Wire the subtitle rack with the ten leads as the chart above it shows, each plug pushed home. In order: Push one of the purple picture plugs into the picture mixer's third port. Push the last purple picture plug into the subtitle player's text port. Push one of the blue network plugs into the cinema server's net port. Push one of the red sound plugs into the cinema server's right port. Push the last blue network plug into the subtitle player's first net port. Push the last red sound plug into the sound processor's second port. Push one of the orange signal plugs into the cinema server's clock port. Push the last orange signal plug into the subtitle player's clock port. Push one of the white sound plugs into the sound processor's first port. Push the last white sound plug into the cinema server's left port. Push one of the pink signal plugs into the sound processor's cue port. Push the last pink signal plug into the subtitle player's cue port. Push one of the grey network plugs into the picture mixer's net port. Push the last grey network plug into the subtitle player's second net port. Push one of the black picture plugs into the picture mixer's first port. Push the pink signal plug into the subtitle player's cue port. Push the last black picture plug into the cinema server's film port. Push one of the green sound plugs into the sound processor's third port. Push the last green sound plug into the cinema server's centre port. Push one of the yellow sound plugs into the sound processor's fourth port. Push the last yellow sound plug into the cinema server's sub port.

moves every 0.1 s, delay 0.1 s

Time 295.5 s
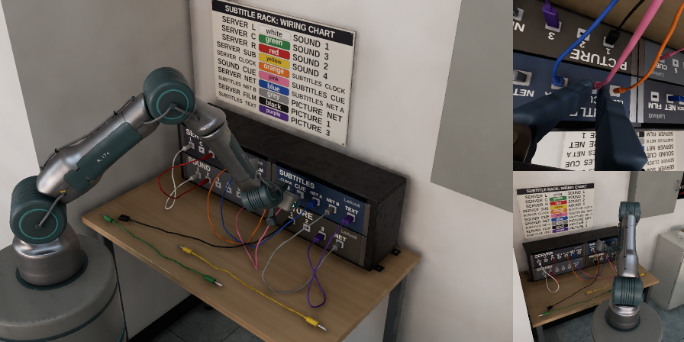C531 R526749623538553576416485552011e450636558

R498498499
hold
hold
hold
R499499501502502498500
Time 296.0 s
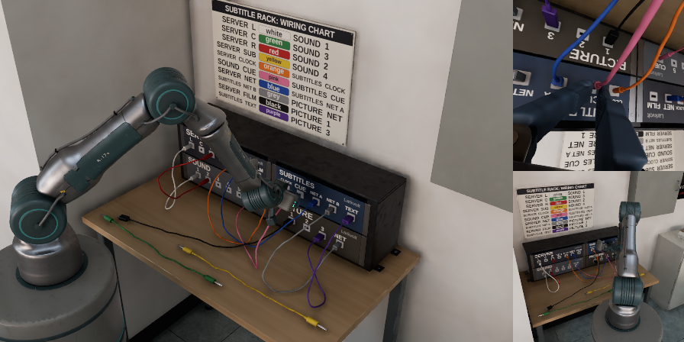C531 R526749623538553576416485552011e450636558

R500499504507505494500
R501499505508505493500
R503499504504503495500
R503498504501501498500
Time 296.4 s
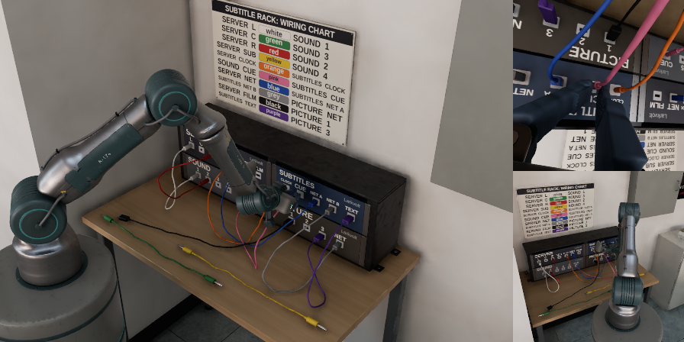C531 R527749624545544577418487555011e451638560

R502498504
R502498504
R503498504
R503498504
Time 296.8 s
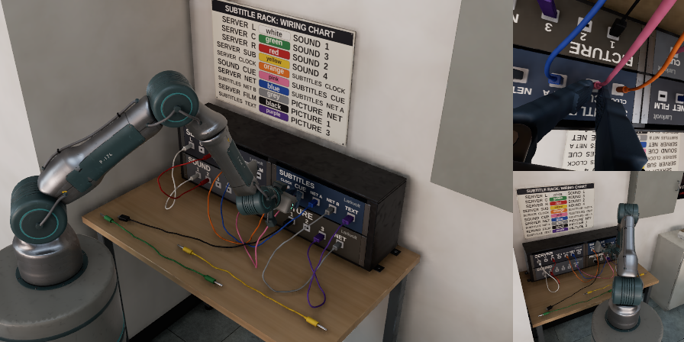C531 R528749626546544577418487556011e451639561

R503498505
hold
hold
R499498500
